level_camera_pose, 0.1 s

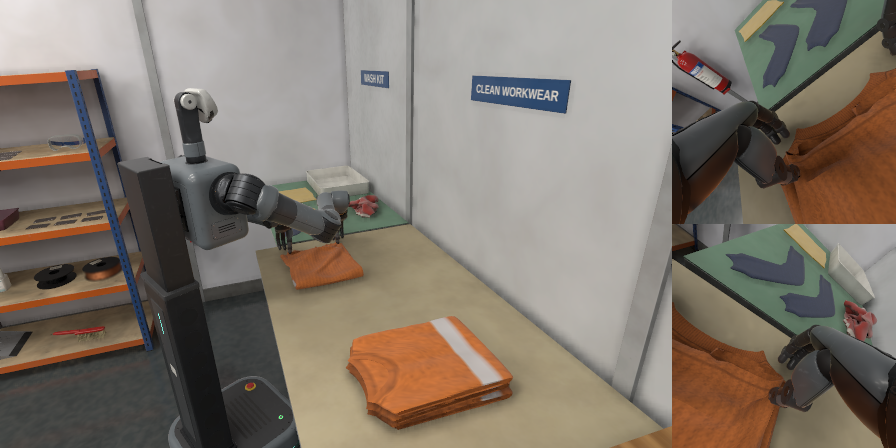R -43 753 1665, 3 99 -13, -17 14 98, 40, tips 17 19 123, 26 75 124, 6 75 125, -15 75 121. L -250 756 1599, 4 99 -13, 29 -14 -95, 45, tips 17 -17 124, 26 -77 124, 6 -78 124, -15 -78 121. Base. Camera 791, -2 38 92, 100 6 0
R489688666503599487483514598040t500500500i500500500m500500500r500500500 L437689650504599487529486405045t500500500i500500500m500500500r500500500 B500500500

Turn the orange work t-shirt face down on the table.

R489690666503599487483514598040 L437690650504599487529486405045
